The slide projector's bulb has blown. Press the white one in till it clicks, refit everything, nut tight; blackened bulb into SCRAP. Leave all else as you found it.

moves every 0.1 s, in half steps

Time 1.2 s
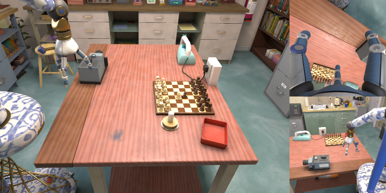C538 R427608433501600500502500600142t500418647i571541647m429541647e371506388

hold
B500503500
B500509500
B499518500
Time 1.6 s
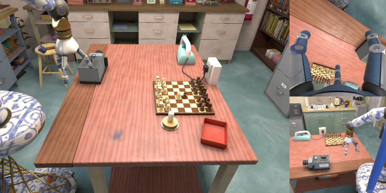C538 R427608434501600500502500600142t500418647i571541647m429541647e371506390

B498527500
B498535500
B499540500
B498543500
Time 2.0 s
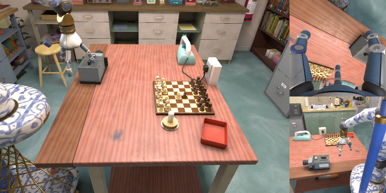C538 R426608451501600500502500600142t500418647i571541647m429541647e371506403

B498545501
B498544501
B498540500
B498536500
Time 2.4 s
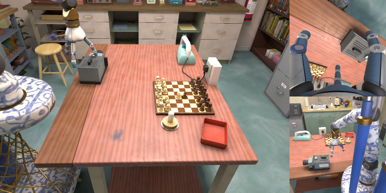C538 R425608469501600500502500600142t500418647i571541647m429541647e370506422

B499529500
B499521500
B500512500
hold
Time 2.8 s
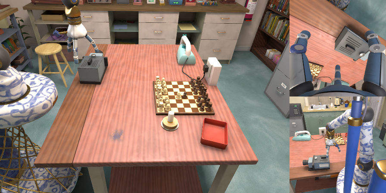C538 R425608477501600500501500600142t500418647i571541647m429541647e370506432

hold
hold
hold
hold
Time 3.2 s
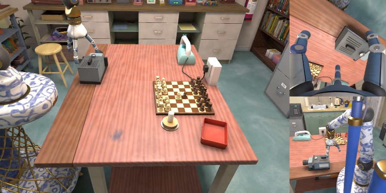C538 R425608477501600500501500600142t500418647i571541647m429541647e370506432

hold
R502502516500536500500t500502500i498499500m502499500
R503506534500572500500t500508500i493496500m507496500
R506508544500588500500t500512500i490494500m510494500
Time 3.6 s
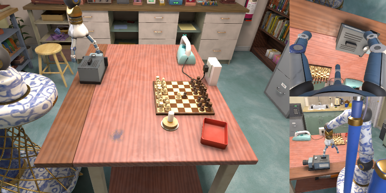C538 R426609482500600499535500594137t500423647i566538647m434538647e372507434

R506508544500592500500t500511500i491495500m509495500
R506508544500594500500t500508500i491495500m509495500
R505510546502598499500t500506500i491495500m509495500
R504510545502598499500t500505500i491495500m509495500
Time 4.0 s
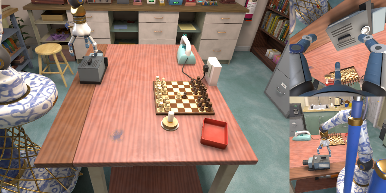C538 R427611490500600499583500556115t500434647i556533647m444533647e376509440

R504510543500596500500t500505500i491495500m509495500
R506512544500596500500t500507500i491495500m509495500
R507514546500596500500t500507500i491494500m509495500
R504514545502596499500t500508500i491494500m510494500
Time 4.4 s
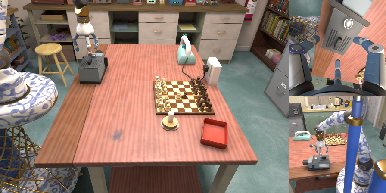C538 R428614501500600499598500479091t500442647i544526647m455526647e380512448

R504516543502596499500t500508500i490494500m510494500
R506518542500596500500t500508500i490494500m510494500
R506518542500596500500t500508500i489494500m510494500
R504520538499592498500t500509500i489494500m511494500
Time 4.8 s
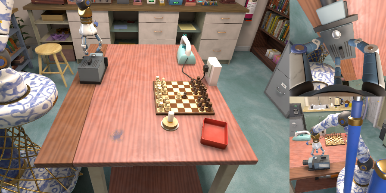C538 R429618510500600500560500420067t500452647i533519647m467519647e382516456

R503520534499586498500t500512500i495497500m505497500
R504518528500570500500t500512499i495497499m505497499
R502514520502552499500t500513500
R501506510502528499500t500504499i492496498m508495498
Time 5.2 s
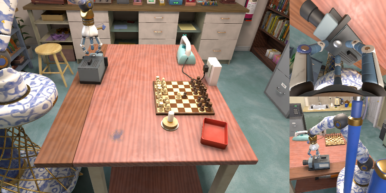C538 R430621516500600500517500402048t500467647i527515646m473516646e381519463

Rt500513496i480489492m520488492
Rt500503500i500500501m500500501
Rt500511498i492495497m508495497
R500502500500500500500t500497502i510506504m490506504
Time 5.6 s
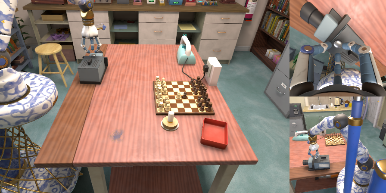C538 R430621516500600500516500401028t500475645i518510644m482510644e381520463

R502514499500508500500
R504528501500516500500t500499502i502501503m498502503e499512519
R504530501500518500500t500508501m503499501
R502524499499514498500t500511500
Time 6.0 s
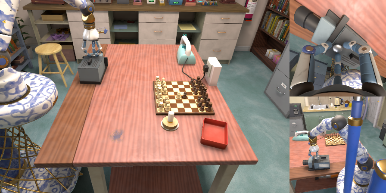C538 R430627516500600500505500400032t500476647i521512647m479512647e382522466

R500514500t500506500i495497500m505497500
R500504500500502500500t500504500i495497500m505497500
Rt500507497i490494496m509494496
Rt500512494i485492492m515491492
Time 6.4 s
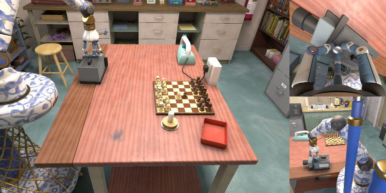C538 R430628516500600500503500400023t500481647i516509646m482510647e382522467

Rt500511494i489494493m513492492
Rt500512494i488493492m516491491
Rt500514493i486492491m518490489
R499498498
Rm518490490
Rt500516492i484490490m520489488
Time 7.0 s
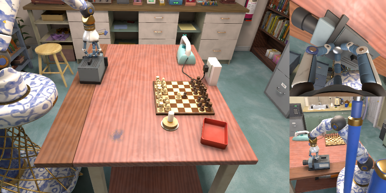C538 R430628516500600500503500400021t500482646i515508645m482510646e382522467

R500498500500492500500t500519490i480488487m524487485
R500498500500454500500t500520489i479488486m525486484
R499498498500414500500t500517491i482490489m522487487
R501498498500392500500t500514493i485492491m518488489
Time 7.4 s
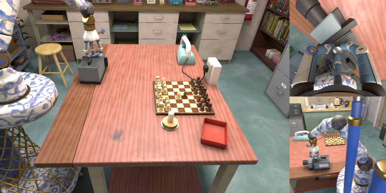C538 R430628516500600500545500411020t500482646i516507645m483511646e383522466

R501496498500388500500t500516492i482492490m520487488
R501496498502390499500t500518490i479491487m522485485
R501498498502388499500t500520489i478491486m523485484
R503496497500388500500i478491487
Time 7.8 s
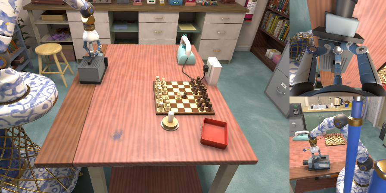C538 R430628516500600500596500473020t500482646i515507645m484510646e388521463

R503496497500388500500
R504496499502388499500
R502496499502388499500
R502496499500390500500
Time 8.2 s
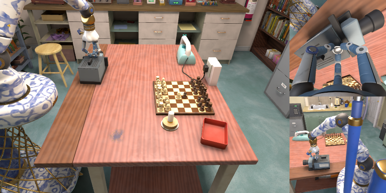C538 R430628516500600500585500552020t500482646i515507645m484510646e392522459

R504496499500390500500
R504496499502388499500m522484484
R502496499502386501500
R502496501500388500500
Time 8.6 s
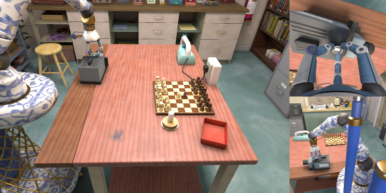C538 R430628516500600500519500598020t500482646i516507645m483510645e397522456

R502496501500390500500
R501496502502390499500
R501496502502388501500
R501496502502386499500
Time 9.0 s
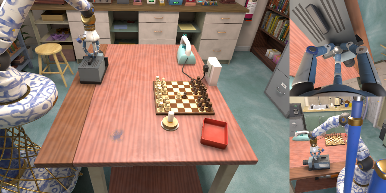C538 R430628515500600500449500586020t500482646i515507645m483510645e402524452

R501496502502388499500i478492487m522483484
R499496502502388499500
R499496502502388499500
R499496502502388499500
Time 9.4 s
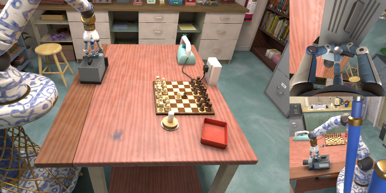C538 R431628515500600500401500511020t500482645i514510645m482507645e407526448

R499496502501388502500t500515492i484491491m518489489
R499496502501388502500t500505498i495496498m508498497
R497494503502396499500t500499500i502498500m501503500
R497496503502434499500t500498500i502499500m500503500
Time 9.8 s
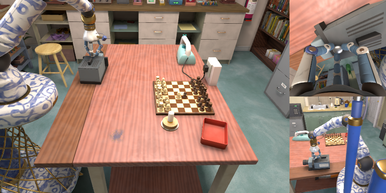C538 R431628516500600500421500439023t500481646i516511646m481508646e413530445

Rt500498500i502500500m499502500
R500498500500496500500t500498500i501500499m498502500
R499498498500508500500t500497500i502501499m497502500
R499500498500546500500i502501499
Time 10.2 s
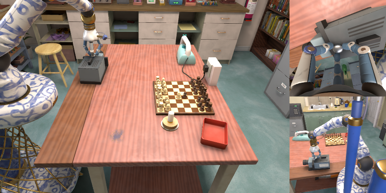C538 R430628516500600500420500440029t500478646i518512645m479510646e414530444

R500500500500586500500t500497500i502501500
R498500501498606501500i503501500m499502500
R498500501498612501500t500498501i503501501m499502501
R500500500500610500500t500498501
